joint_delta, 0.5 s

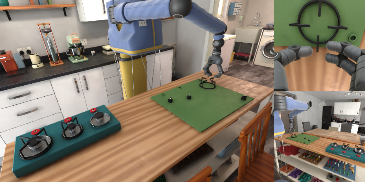R joints 94 -8 -112 88 -68 5 9, 649 267 78, 0 -1 -100, -100 5 0, 27, tips 0 -26 159, 15 24 160, -15 24 160. Torso joints 828. Base. Camera 1282 -838 584, -76 46 -47, 55 83 -7

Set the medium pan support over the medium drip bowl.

R499503492500508500497499t500500500i500500500m500500500 T504 B500500500
